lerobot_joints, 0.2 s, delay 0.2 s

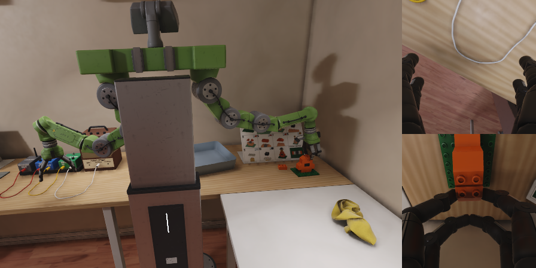R joints 78 36 27 34 147 102 69, 209 -811 106, 2 -22 -98, 100 4 1, 24, tips 18 -19 146, 18 21 146, -18 5 140, -18 -4 140. L joints 79 -23 71 66 64 -153 106, 155 568 135, 0 0 -100, 51 -86 0, 126, tips 18 74 147, 18 -74 147, -18 -74 147, -18 74 147. Torso joints 745. Base. Camera -912 -101 673, 94 -6 -33, -8 -100 -4
{"right_j1.pos": 77.6, "right_j2.pos": 36.2, "right_j3.pos": 26.5, "right_j4.pos": 34.1, "right_j5.pos": 147.0, "right_j6.pos": 101.7, "right_j7.pos": 68.6, "right_grip.pos": 19, "right_thumb_x.pos": 18.1, "right_thumb_y.pos": -19.3, "right_thumb_z.pos": 145.8, "right_index_x.pos": 18.4, "right_index_y.pos": 21.0, "right_index_z.pos": 146.2, "right_middle_x.pos": -18.4, "right_middle_y.pos": 5.0, "right_middle_z.pos": 139.8, "right_ring_x.pos": -18.4, "right_ring_y.pos": -4.5, "right_ring_z.pos": 139.9, "left_j1.pos": 78.6, "left_j2.pos": -22.7, "left_j3.pos": 71.5, "left_j4.pos": 65.9, "left_j5.pos": 64.2, "left_j6.pos": -153.0, "left_j7.pos": 106.4, "left_grip.pos": 100, "left_thumb_x.pos": 18.4, "left_thumb_y.pos": 74.0, "left_thumb_z.pos": 146.6, "left_index_x.pos": 18.4, "left_index_y.pos": -74.1, "left_index_z.pos": 146.5, "left_middle_x.pos": -18.4, "left_middle_y.pos": -74.1, "left_middle_z.pos": 146.5, "left_ring_x.pos": -18.4, "left_ring_y.pos": 74.1, "left_ring_z.pos": 146.5, "t1.pos": 744.6, "forward.pos": 0.0, "left.pos": 0.0, "turn_left.pos": 0.0}

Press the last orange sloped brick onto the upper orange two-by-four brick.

{"right_j1.pos": 77.5, "right_j2.pos": 36.9, "right_j3.pos": 25.0, "right_j4.pos": 33.6, "right_j5.pos": 147.7, "right_j6.pos": 100.0, "right_j7.pos": 69.5, "right_grip.pos": 7, "right_thumb_x.pos": 18.3, "right_thumb_y.pos": 15.1, "right_thumb_z.pos": 126.1, "right_index_x.pos": 17.4, "right_index_y.pos": -28.0, "right_index_z.pos": 113.3, "right_middle_x.pos": -18.4, "right_middle_y.pos": -23.0, "right_middle_z.pos": 120.7, "right_ring_x.pos": -18.4, "right_ring_y.pos": 23.6, "right_ring_z.pos": 120.5, "left_j1.pos": 78.5, "left_j2.pos": -23.0, "left_j3.pos": 71.8, "left_j4.pos": 66.0, "left_j5.pos": 64.3, "left_j6.pos": -153.1, "left_j7.pos": 106.6, "left_grip.pos": 100, "left_thumb_x.pos": 18.4, "left_thumb_y.pos": 74.0, "left_thumb_z.pos": 146.6, "left_index_x.pos": 18.4, "left_index_y.pos": -74.1, "left_index_z.pos": 146.5, "left_middle_x.pos": -18.4, "left_middle_y.pos": -74.1, "left_middle_z.pos": 146.5, "left_ring_x.pos": -18.4, "left_ring_y.pos": 74.1, "left_ring_z.pos": 146.5, "t1.pos": 744.1, "forward.pos": 0.0, "left.pos": 0.0, "turn_left.pos": 0.0}
